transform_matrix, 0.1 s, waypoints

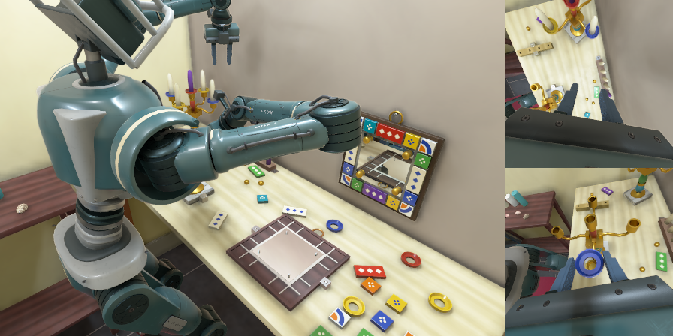R 304 32 252, -13 71 -69, 98 18 0, 51. L 522 237 419, 10 19 -98, 89 -45 0, 39. Base. Camera -180 -712 707, 57 63 -53, 75 -66 1
right matrix: -0.125 0.984 -0.130 0.304 0.676 0.180 0.715 0.032 0.727 0.002 -0.687 0.252; gripper: 0.051
left matrix: 0.441 0.892 0.104 0.522 0.870 -0.453 0.194 0.237 0.220 0.005 -0.976 0.419; gripper: 0.039
base: 0.000 0.000 0.000

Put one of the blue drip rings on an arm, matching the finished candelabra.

right matrix: -0.126 0.983 -0.132 0.303 0.670 0.182 0.720 0.033 0.732 0.002 -0.681 0.245; gripper: 0.048
left matrix: 0.441 0.892 0.104 0.522 0.870 -0.453 0.193 0.237 0.220 0.005 -0.976 0.418
